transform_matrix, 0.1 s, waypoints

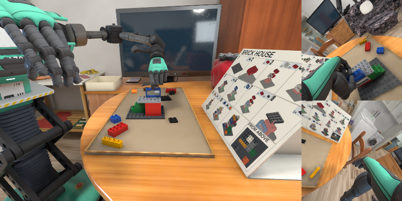R 496 -118 241, 0 0 -100, 100 -1 0, 96, tips 15 -12 123, 21 106 124, 4 107 126, -13 107 122, -28 104 102. L 529 272 110, 2 -5 -100, -38 92 -6, 0, tips 18 -37 104, 19 -54 105, 6 -43 65, -10 -41 58, -21 -40 53. Base. Camera 778 -288 287, -40 85 -34, 91 42 -3
right matrix: 0.006 1.000 -0.001 0.496 1.000 -0.006 0.004 -0.118 0.004 -0.001 -1.000 0.241; gripper: 0.096; thumb: 0.015 -0.012 0.123; index: 0.021 0.106 0.124; middle: 0.004 0.107 0.126; ring: -0.013 0.107 0.122; little: -0.028 0.104 0.102
left matrix: -0.923 -0.385 0.023 0.529 -0.386 0.921 -0.053 0.272 -0.001 -0.058 -0.998 0.110; gripper: 0.000; thumb: 0.018 -0.037 0.104; index: 0.019 -0.054 0.105; middle: 0.006 -0.043 0.065; ring: -0.010 -0.041 0.058; little: -0.021 -0.040 0.053
base: 0.000 0.000 0.000

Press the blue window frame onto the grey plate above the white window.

right matrix: 0.005 1.000 -0.004 0.498 1.000 -0.005 0.001 -0.117 0.001 -0.004 -1.000 0.240
left matrix: -0.924 -0.382 0.015 0.528 -0.382 0.923 -0.050 0.274 0.005 -0.052 -0.999 0.099; thumb: 0.018 -0.042 0.102; index: 0.020 -0.049 0.104; ring: -0.010 -0.042 0.056
